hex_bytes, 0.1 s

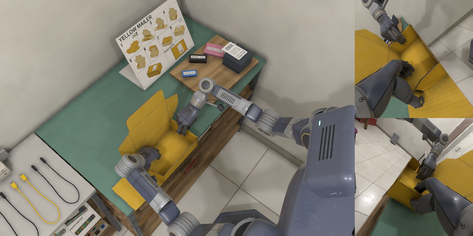R 36 1208 684, -16 97 -15, -63 -22 -74, 3, tips 15 44 121, 22 62 124, 5 62 123, -10 43 56, -22 42 51. L -119 1230 528, -7 100 6, -60 0 -80, 76, tips 15 0 123, 21 -94 125, 4 -86 125, -12 -87 122, -28 -89 109. Base. Camera 2039, 0 85 53, 100 0 0

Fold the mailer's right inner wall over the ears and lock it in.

800800800800800800FF08008008008008008008008008008008008008008008007FC7FD76B800800800545800800800800800800800800800800800800800800800800800800
